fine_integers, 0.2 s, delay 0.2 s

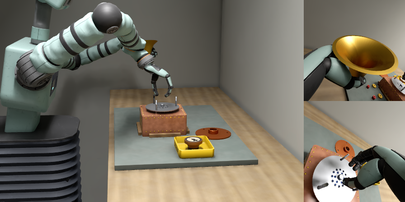R 519 -118 996, 4 -2 -100, 87 -48 5, 27, tips 12 19 105, 20 59 106, 6 59 106. L 498 303 1079, 0 -95 -31, -100 0 0, 28, tips 12 -19 104, 20 -59 105, 6 -60 105. Base. Camera 349 -1661 1363, 8 97 -25, 100 -9 -1
51854,-11765,99590,26730,15738,353,2717,1234,1891,10477,2042,5876,10553,569,5862,10567,49788,30342,107850,14359,-14384,10485,2758,1233,-1921,10419,2002,-5871,10538,554,-6007,10499,0,0,0

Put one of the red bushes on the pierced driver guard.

53776,-5903,100720,26515,16334,266,2672,1219,1949,10480,2041,5942,10552,567,5928,10566,49806,30359,107861,14375,-14388,10471,1295,1428,-3221,10119,1972,-5330,10409,529,-5335,10291,0,1,0
